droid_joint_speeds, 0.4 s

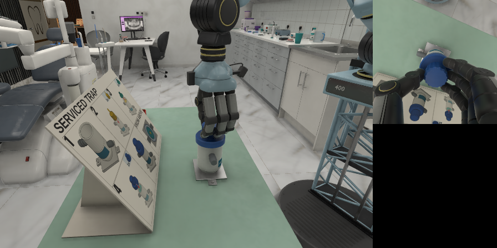R joints 23 37 28 97 -21 51 -73, 747 -38 970, 0 1 -100, 7 100 1, 43, tips 0 -32 176, 30 25 177, 0 35 178, -30 25 177. Torso joints 493. Camera 1037 428 1245, -38 -81 -45, -90 43 -1

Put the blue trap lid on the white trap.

[-0.29, -0.08, -0.41, 0.03, 0.31, -0.09, 1.58, 0.81, 0.000, -0.003, 0.000, 0.000, 0.000, 0.000, 0.000, 0.002, 0.000, 0.000, 0.000, 0.000, 0.001]
